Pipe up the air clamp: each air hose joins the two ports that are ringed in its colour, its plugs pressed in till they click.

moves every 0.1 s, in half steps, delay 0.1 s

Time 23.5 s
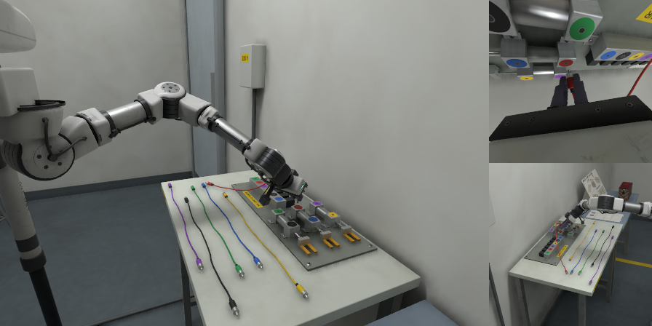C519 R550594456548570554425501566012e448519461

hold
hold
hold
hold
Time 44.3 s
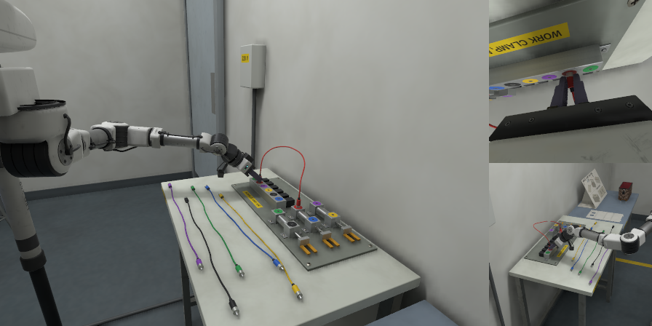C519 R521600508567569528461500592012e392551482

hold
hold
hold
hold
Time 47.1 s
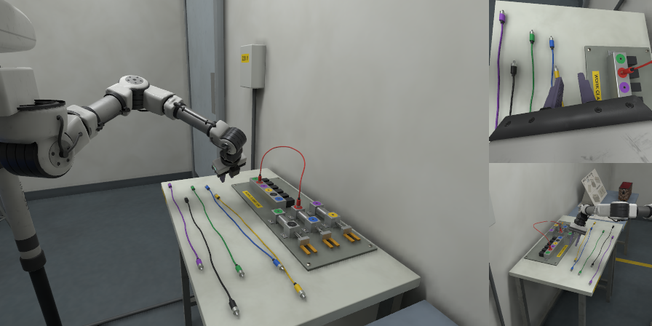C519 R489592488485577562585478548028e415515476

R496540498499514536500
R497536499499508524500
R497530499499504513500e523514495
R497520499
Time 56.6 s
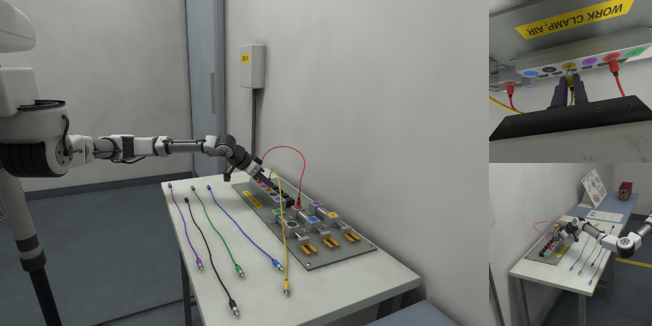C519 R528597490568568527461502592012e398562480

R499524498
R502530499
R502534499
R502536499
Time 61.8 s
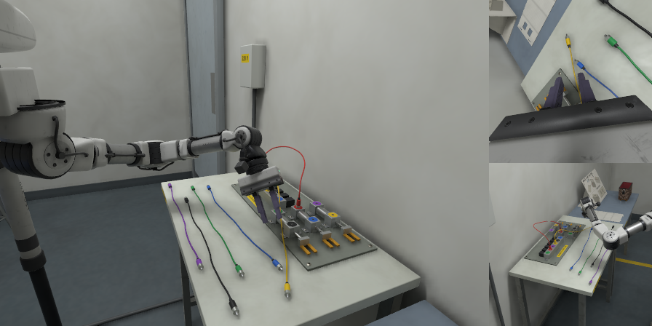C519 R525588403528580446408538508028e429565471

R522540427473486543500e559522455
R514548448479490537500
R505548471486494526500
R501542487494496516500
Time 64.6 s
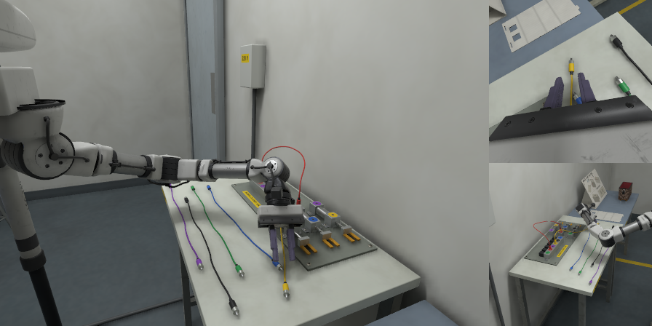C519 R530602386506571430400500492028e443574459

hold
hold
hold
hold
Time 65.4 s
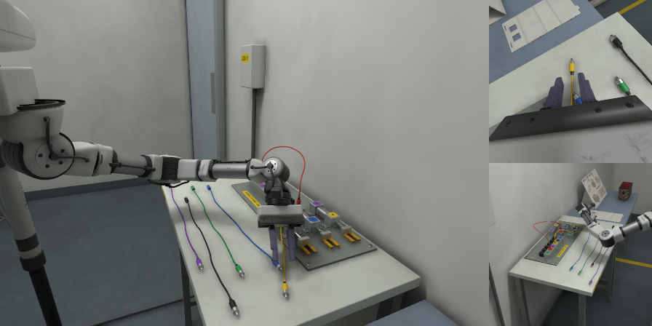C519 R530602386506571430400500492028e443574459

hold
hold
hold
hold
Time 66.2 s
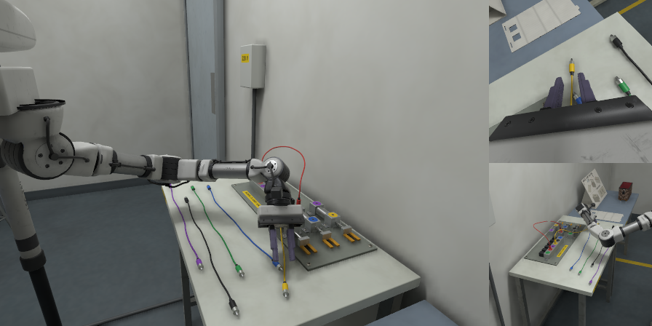C519 R530602386506571430400500492028e443574459

hold
hold
hold
hold
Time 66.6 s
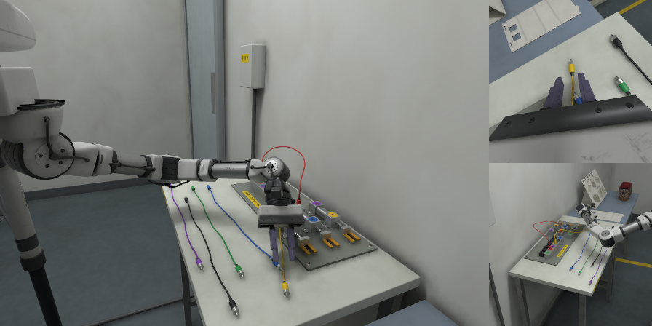C519 R530602386506571430400500492028e443574459

hold
hold
hold
hold
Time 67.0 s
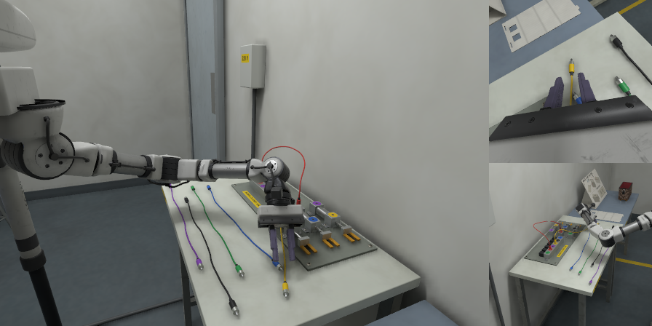C519 R530602386506571430400500492028e443574459

hold
hold
R502508492
R501518480501504502500
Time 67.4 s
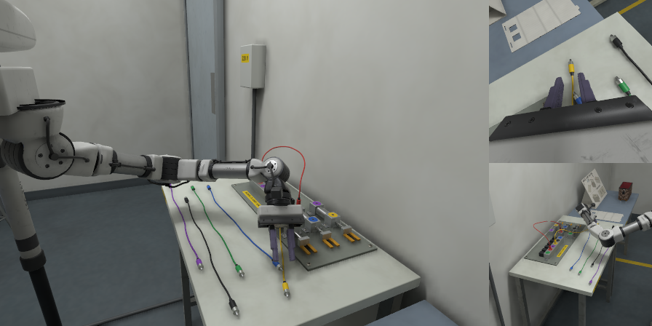C519 R530602386506571430400500492028e443574459

R500530467503506501500
R500538460503508501500
R500538460
R501532468500504500500e513506487
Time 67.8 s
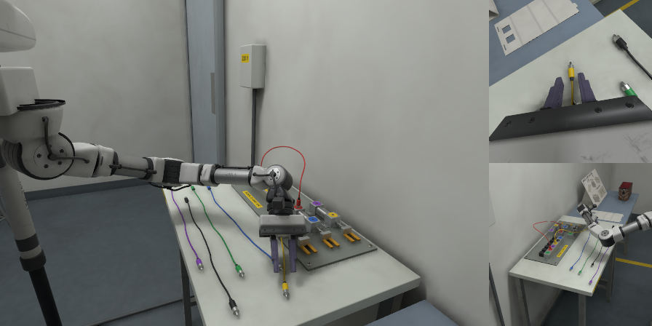C519 R530608380503572431400500495028e446576456

R500522481e507504493
R499514491500502500472
hold
hold
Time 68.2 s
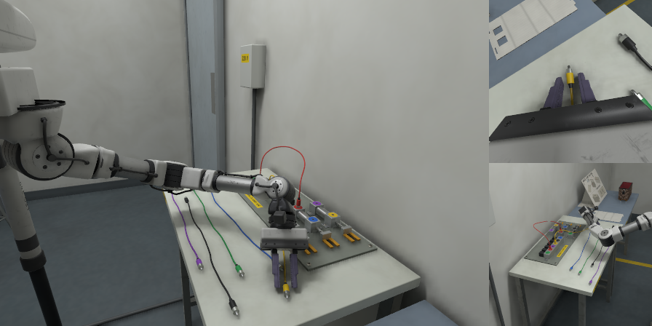C519 R530613375502572431400500497028e447577454

hold
hold
hold
R502498499
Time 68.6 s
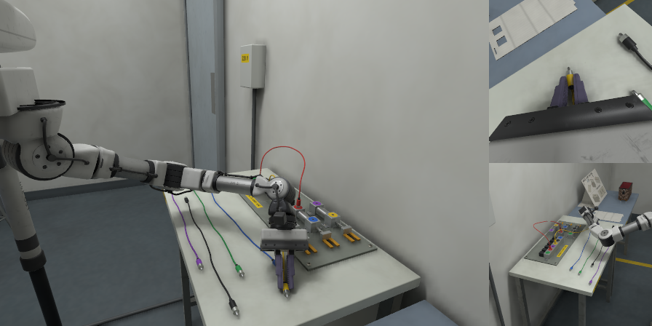C519 R530613375501572431400500498012e448577453

R502488499501500497500
R504470502503498493500
R509442511507498486500
R516416521512500478500
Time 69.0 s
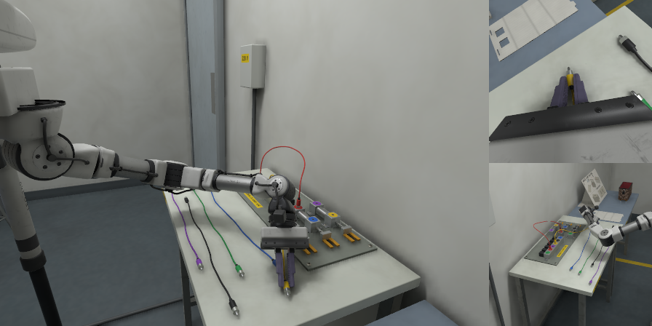C519 R531610375503573432400502497012e447576454

R526398533517502475500e507432526
R533390543520504475500e512420523
R538390552523506480500e520412513
R540396558526508485500e525410503
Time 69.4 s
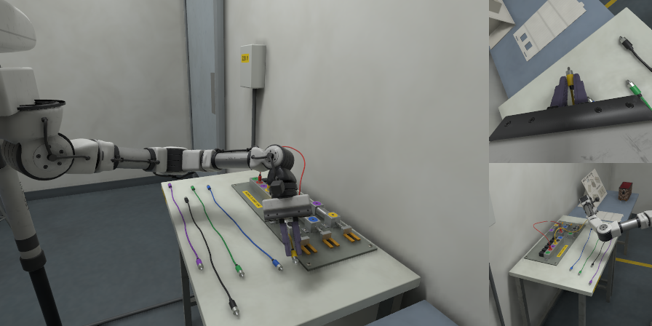C519 R535591381515579440402518499012e449564459

R545410569527512490500e532406494
R551426579529514493500
R560446592532516494500
R569458603534518494500
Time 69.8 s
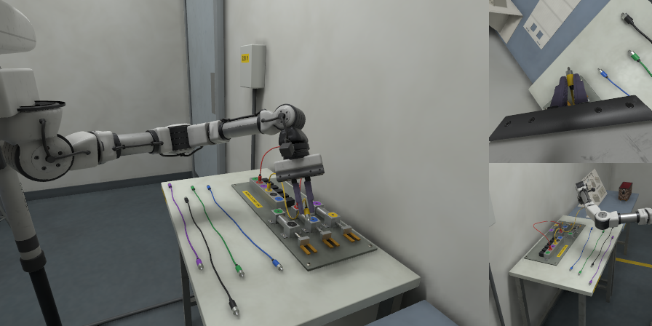C519 R544572395517587454404525511012e455546458

R573468610538520492500e542432454
R573472610541522490500e537432450
R571474609545522485500e532440453
R567482604549522483500e527456457
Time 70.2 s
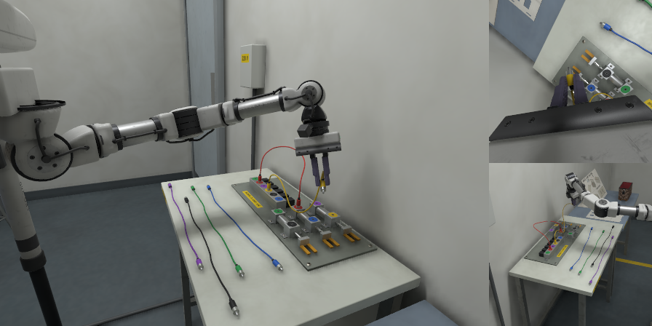C519 R558564416517595475408525531012e463532449

R559504588552522481500e513476475
R548530571554520480500
R536558553555518479500
R528576539554514477500
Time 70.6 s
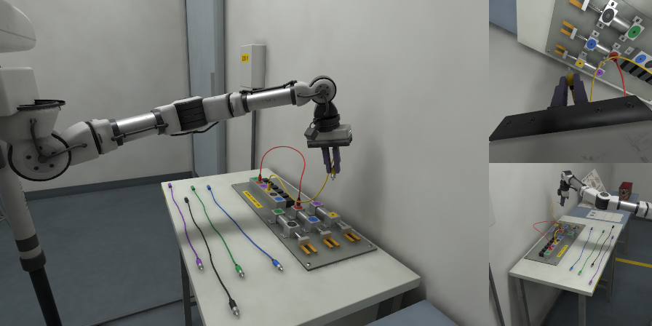C519 R570563434528596506417521552012e466526443

R521586529555512479500e488526522
R516584525555508481500e497522509
R513578520547506484500e504524500
R513574516539504487500e509528492
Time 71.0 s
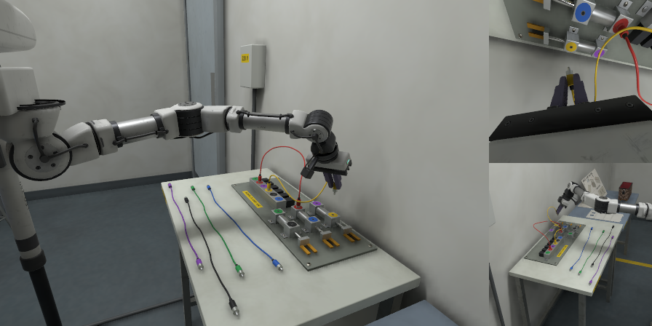C519 R575579441542582538424509565012e464531447

R508562512526502493500e508524490
R503546505514500496500
R501528502
R500514500502500499500
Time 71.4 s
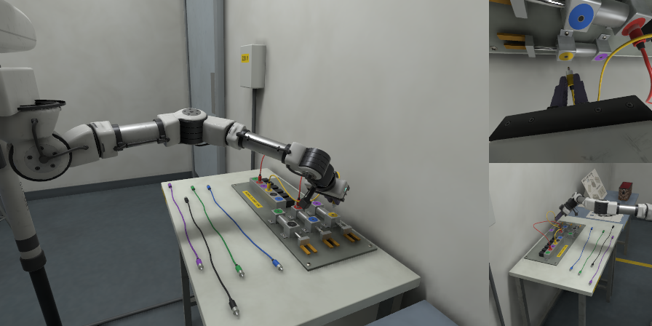C519 R577592444548570553426500567012e466536445

R498506501
hold
hold
hold
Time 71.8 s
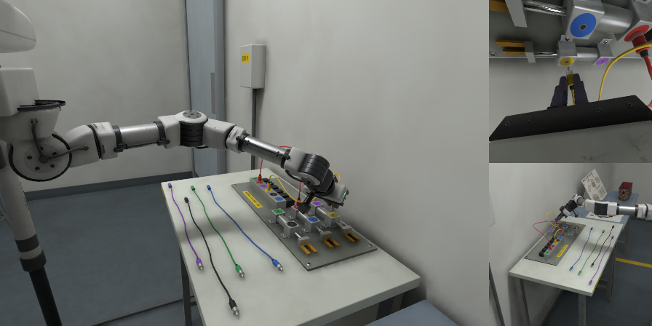C519 R577594444548569554426500567012e466537445

R499504498
R501510497
R501516497500502500500
R499518498
R497520499
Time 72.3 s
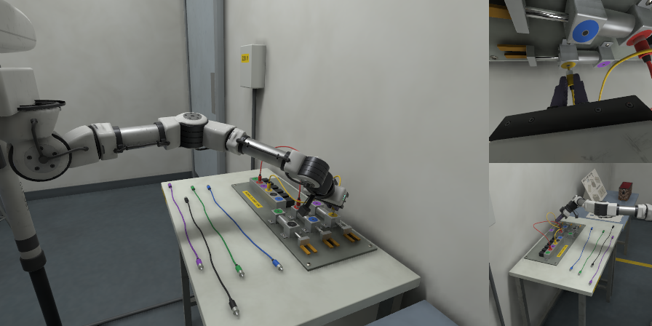C519 R577596443548569553426500567012e466538445

R497522499
R499526498
R499530498
R500532500
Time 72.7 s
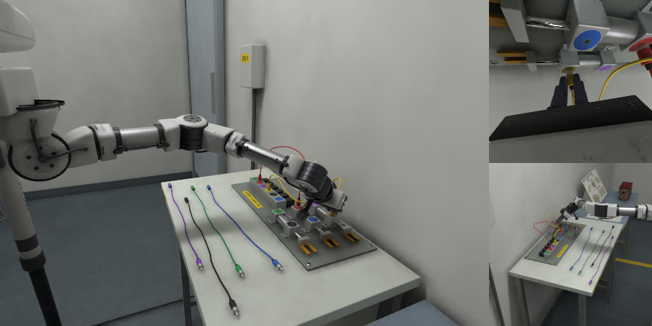C519 R577599443549568554426500567012e466540445

R498530501
R500520500
R500510500e503492498
R500504500
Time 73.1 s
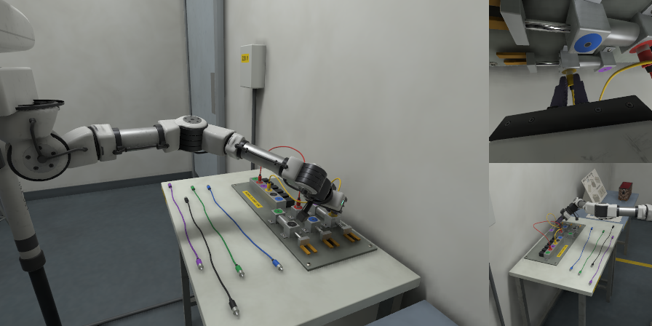C519 R577599443550568554426500567012e466541445

R500500500
hold
hold
R500500500500500500516
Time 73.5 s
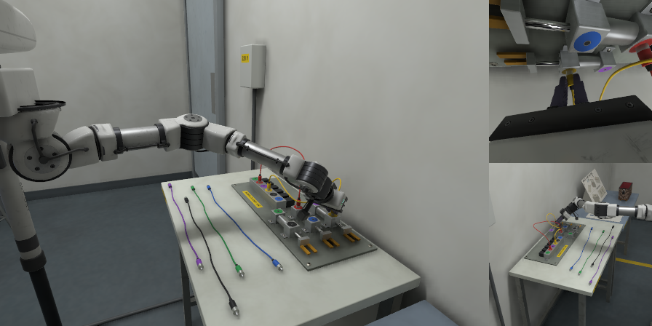C519 R577599443549569553426500567012e466539445

hold
hold
hold
hold
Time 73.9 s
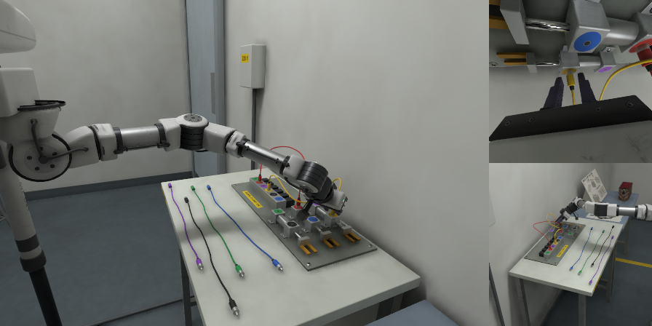C519 R577599443549569553426500567028e466539445

hold
R495494496
R491486489
R483476480494500499500
R473466472488498496500
R464462466479496490500
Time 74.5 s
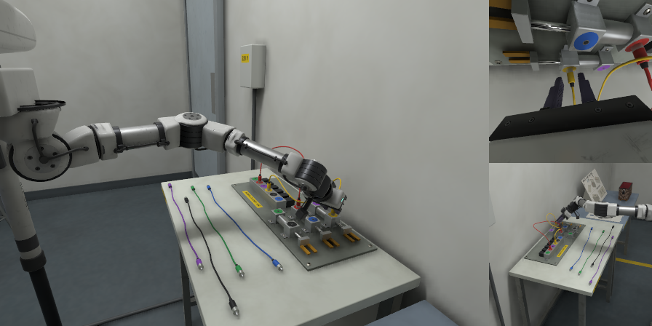C519 R575596441549570552426501568028e465538446

R458466461469492485500e458484546
R451476460459490484500
R447482463450488485500
R444486465446486487500
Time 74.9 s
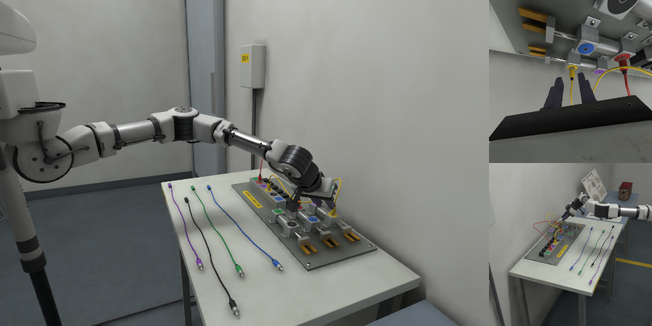C519 R566590434554574540424521562028e457535455

R441488464444484491500
R440488463444484494500e439532546
R437488462446482497500
R435486461445480500500
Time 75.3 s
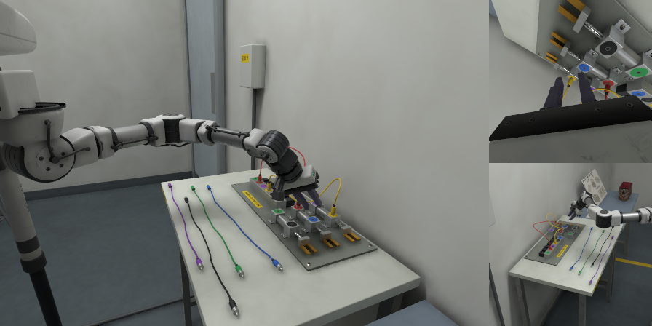C519 R554587426557581516422547540028e445542466

R432488461446478504500
R432486461445478507500e447542525
R431484459444480510500
R433488460445480514500
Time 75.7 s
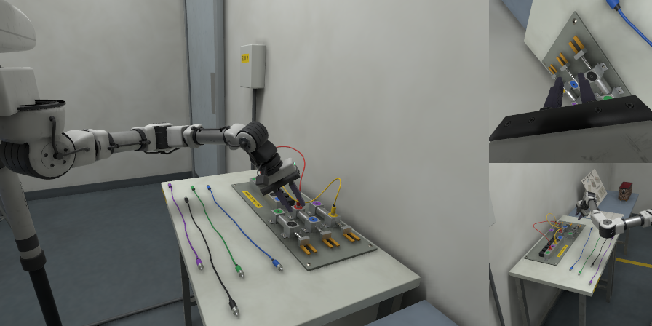C519 R540584418555583492417556508028e434550472

R439494461446480516500
R448508464448480519500e462558501
R460524468449482524500e469556496
R473540470451484527500
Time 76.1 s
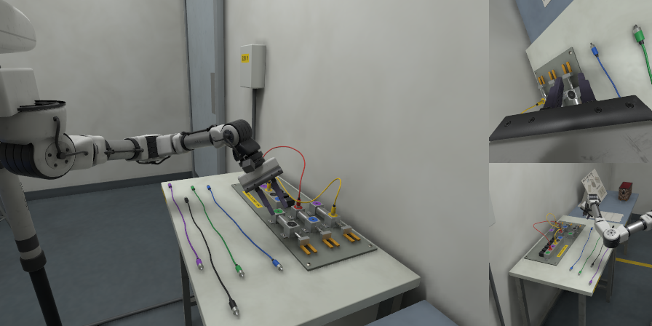C519 R528583411549581468413544476028e424561474

R484554475455486529500
R490558480459488529500
R492558488467490526500
R496552493475494521500
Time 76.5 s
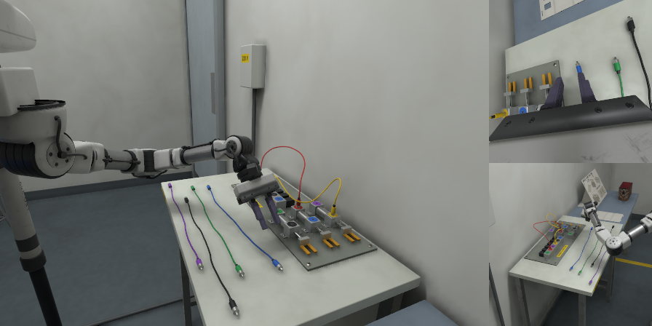C519 R524593405538575447411515457028e421574471

R498542497484496513500
R499530498493498507500
R499516498
R500506500
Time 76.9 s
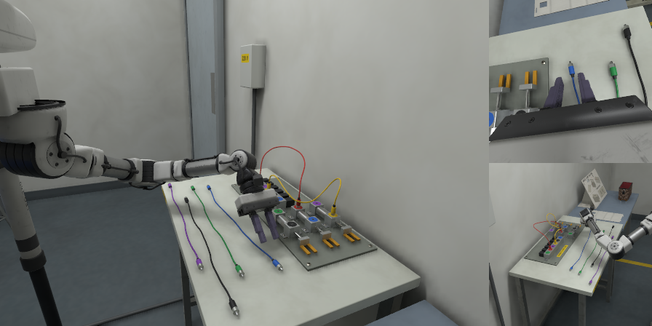C519 R523602405533572438412500453028e420581468

R500504500e499494503
hold
hold
hold
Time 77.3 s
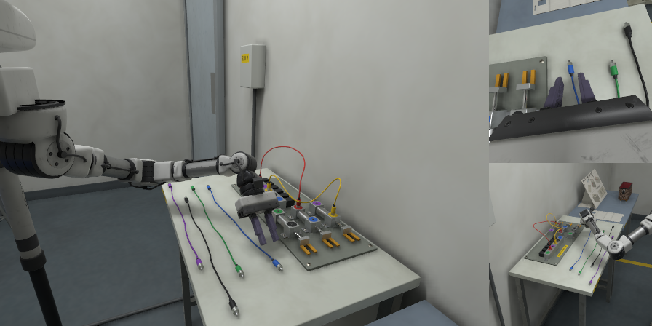C519 R523603404532572439412500453028e420581468

R503508493
R509516485
R513530472
R518538465502498499500
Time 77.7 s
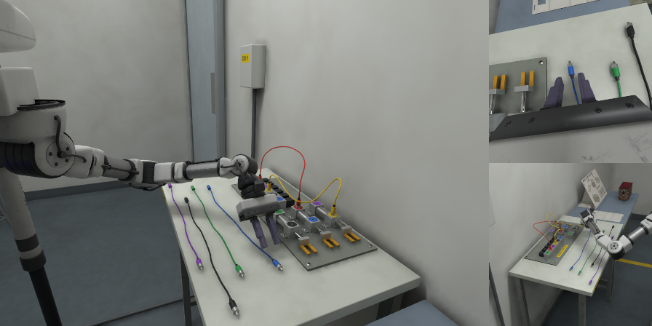C519 R524605403532572439412500453028e421581467

R516538466
R513532475
R508522483
R506514491500500500472
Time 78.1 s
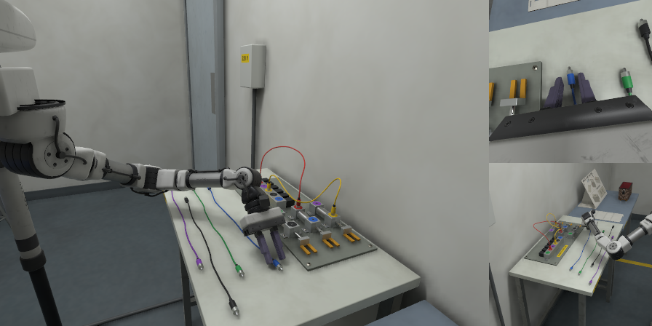C519 R527613396533572439412500452028e424585464

hold
hold
hold
hold
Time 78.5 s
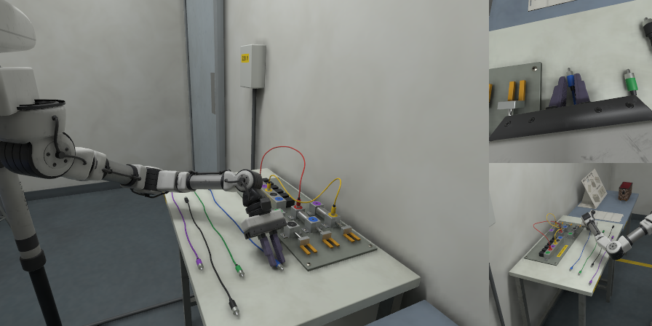C519 R528613396534572439412501452013e425586463

hold
hold
R499496498503500498500
R500488500507500496500
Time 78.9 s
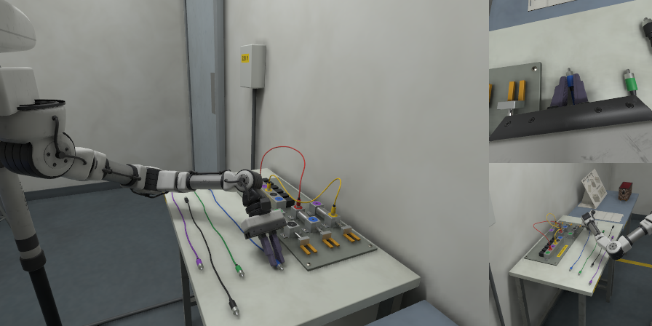C519 R528613396534572439412501452012e425586463

R505474504514500489500e504474514
R513466508522502483500e508462519
R523464516534502476500e516454518
R533464522542504473500e524450515
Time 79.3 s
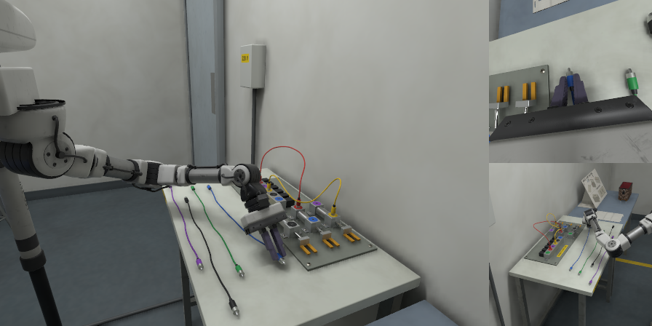C519 R529608397540576448413515454012e425581465

R543468529548506474500e536440512
R551472534551506479500e547432506
R556474538554508484500e556428497
R558472539556508487500e562426489
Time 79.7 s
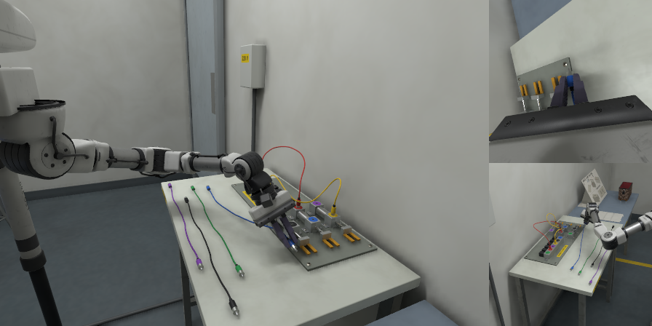C519 R538602403552582474416543467012e432569468

R557470540558510491500e565422482
R557468540559510495500e566420474
R553468542558510501500e563418469
R550466544558510505500e562422460
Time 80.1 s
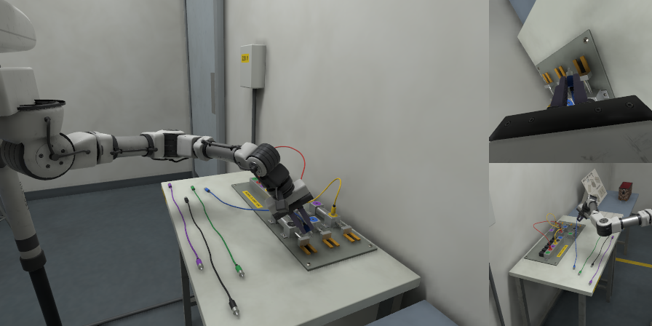C519 R550595411555584504417555494012e445554465

R539462549557510511500e553422461
R527462549556510516500e548426457
R513468553555508522500
R507474555554506525500
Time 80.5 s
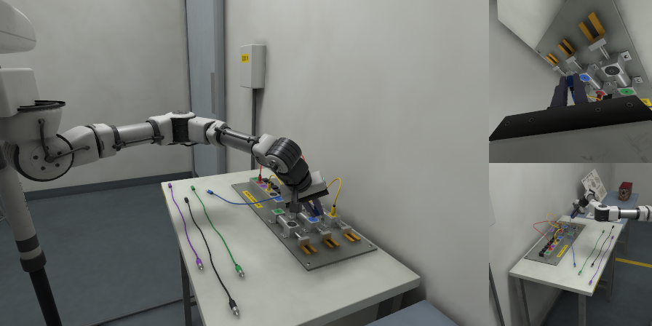C519 R557588421549580534413544521012e456538457

R504492554550504530500
R505508552545504533500e540478451
R505524544537502531500e536490453
R504530536529500526500
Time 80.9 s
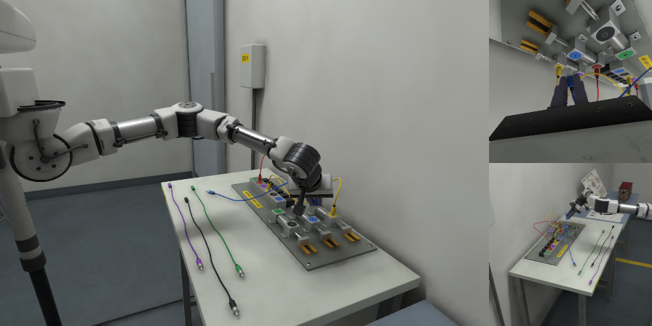C519 R559587432534573559407515534012e464531448

R502532525519500519500
R503526515509500511500
R500518507
R501510502
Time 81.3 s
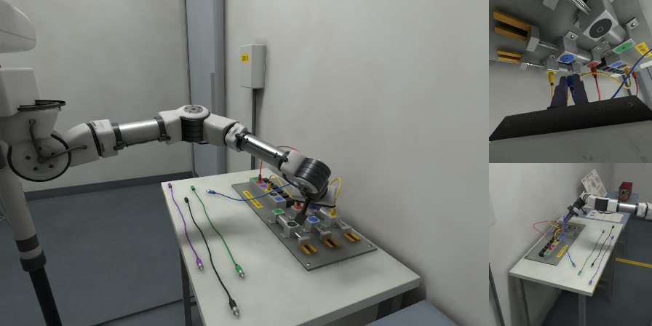C519 R559593436525570567406500535012e468532441

hold
R500504500
hold
hold
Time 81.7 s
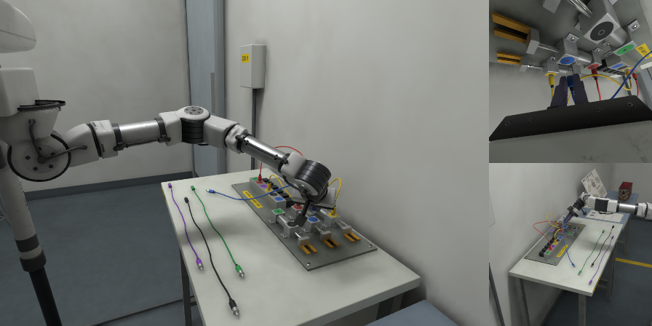C519 R559594436525570567406501535012e469533441

hold
hold
hold
hold
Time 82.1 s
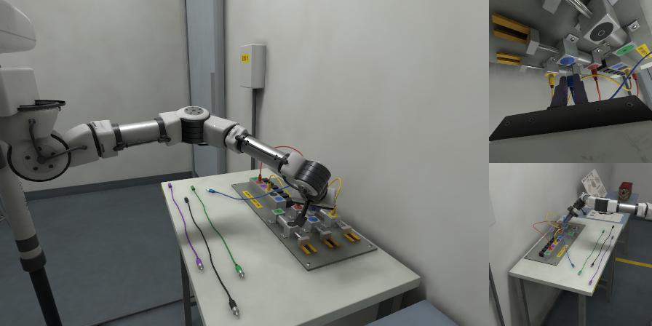C519 R559594436525570567406501535012e468533441

hold
hold
hold
hold
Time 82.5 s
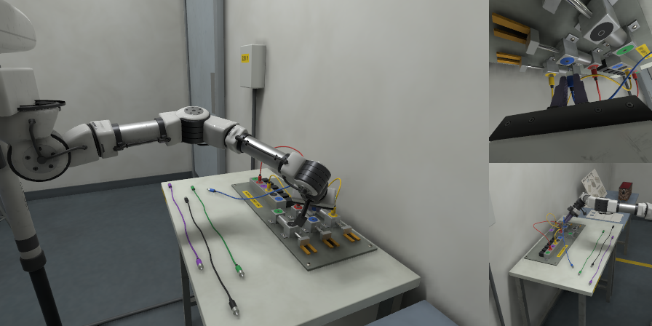C519 R559594436525570567406501535012e468533441

R500504500
R500510500502500499500
R500516500
R501520497
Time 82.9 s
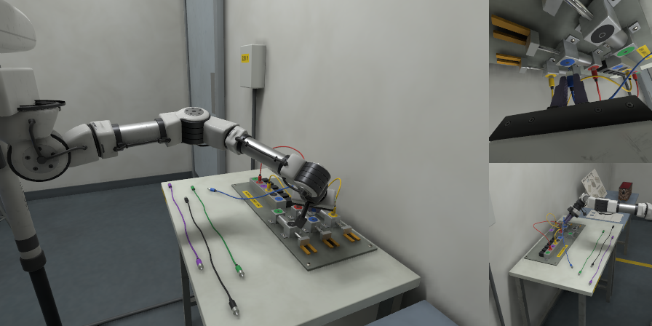C519 R559595436526569568406501535012e469534441

R499522498
R500522500
R500524500
R500530500e504510495
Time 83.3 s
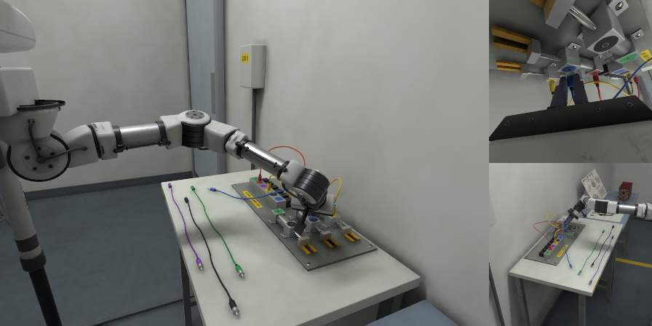C519 R559598436526569568406501535012e469536441

R500534500
R500534500
R500520500
R500506500
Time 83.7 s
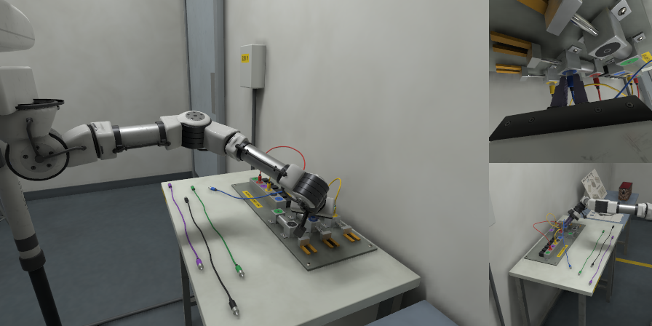C519 R559600436526567569406502534012e470537440

R500500500
R500496500
hold
hold
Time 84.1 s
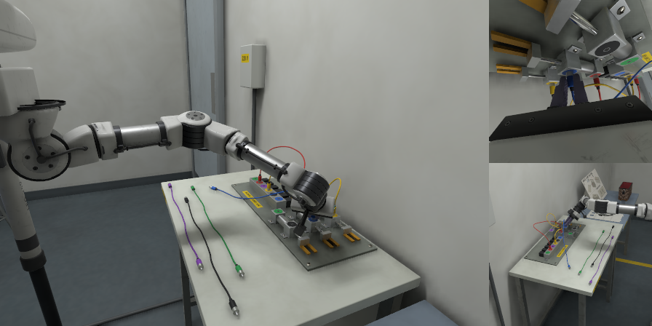C519 R559600436526569568406501535012e469537441

hold
R500496500
hold
hold
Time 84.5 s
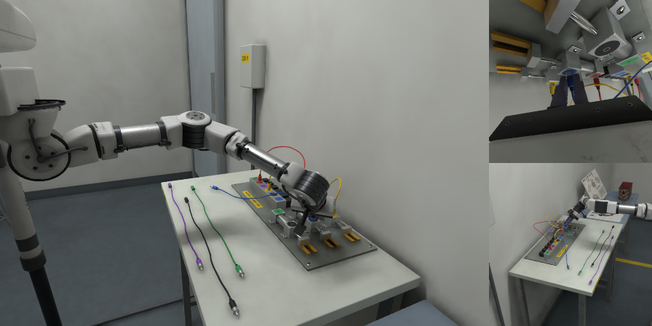C519 R559600436526569568406501535012e469537441

hold
hold
hold
hold
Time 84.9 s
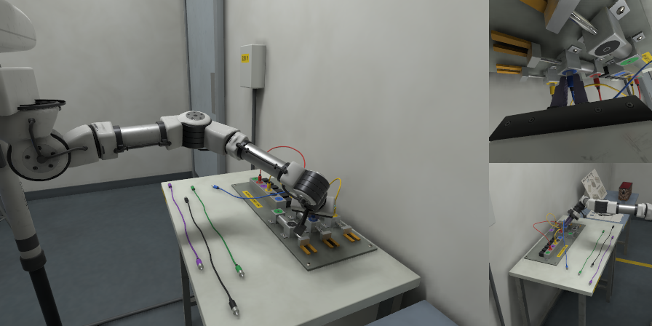C519 R559600436525569567406501535012e469537441

hold
hold
hold
hold
